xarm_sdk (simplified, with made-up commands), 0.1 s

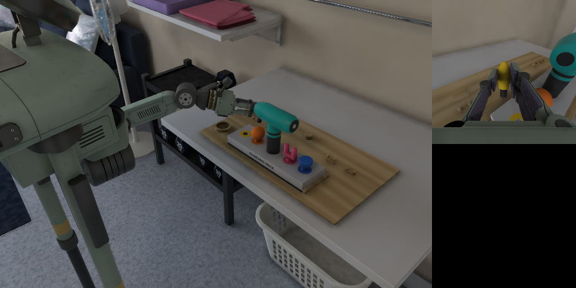R 760 -36 125, 69 -68 -24, -70 -71 2, 24. Base. Camera -52 -693 738, 55 60 -59, 71 -70 -5
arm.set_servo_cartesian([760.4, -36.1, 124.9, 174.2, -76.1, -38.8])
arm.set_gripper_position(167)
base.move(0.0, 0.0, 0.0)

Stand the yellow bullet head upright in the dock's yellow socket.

arm.set_servo_cartesian([728.1, -24.4, 116.3, 167.3, -84.2, -35.0])
arm.set_gripper_position(0)
base.move(0.0, 0.1, 0.0)
